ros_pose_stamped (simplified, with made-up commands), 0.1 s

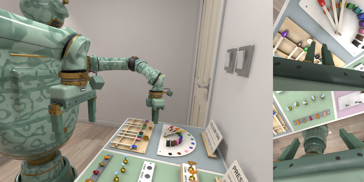R 385 -141 180, 0 0 -100, 0 -100 0, 110. L 525 226 64, 1 0 -100, 53 -85 1, 18. Base. Camera 653 -420 366, -32 92 -23, 94 34 2
right_pose: {position: {x: 0.3852, y: -0.1406, z: 0.1798}, orientation: {x: -1.000, y: 0.000, z: 0.001, w: 0.000}}
right_gripper: {position: 0.1100}
left_pose: {position: {x: 0.5250, y: 0.2262, z: 0.0639}, orientation: {x: 0.961, y: 0.277, z: 0.005, w: 0.003}}
left_gripper: {position: 0.0182}
base: {forward: 0.0000, left: 0.0000, turn_left: 0.000}

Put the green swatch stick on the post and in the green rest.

right_pose: {position: {x: 0.3853, y: -0.1407, z: 0.1798}, orientation: {x: -1.000, y: 0.000, z: 0.000, w: 0.000}}
left_pose: {position: {x: 0.4744, y: 0.2273, z: 0.0610}, orientation: {x: 0.980, y: 0.201, z: -0.001, w: -0.001}}
base: {forward: -0.0001, left: 0.0001, turn_left: 0.000}
